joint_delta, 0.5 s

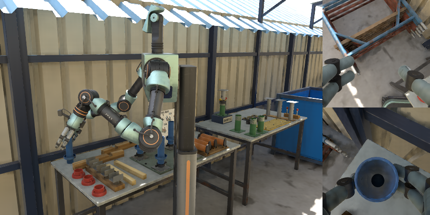R joints 28 16 49 7 -47 104, 652 -431 160, 49 -19 -85, -36 -93 0, 39, tips 0 -28 145, 12 27 146, -12 28 146. L joints 5 33 128 30 -96 110, 501 319 418, 52 0 -85, 0 -100 0, 62, tips 0 40 145, 12 -39 146, -12 -39 146. Torso joints 873. Base. Camera 202 1475 827, -11 -97 -22, -99 11 1

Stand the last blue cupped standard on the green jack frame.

R399530795485296600485t500529489i500477493m500475493 L496507504505504506501t500500500i500500500m500500500 B500500500
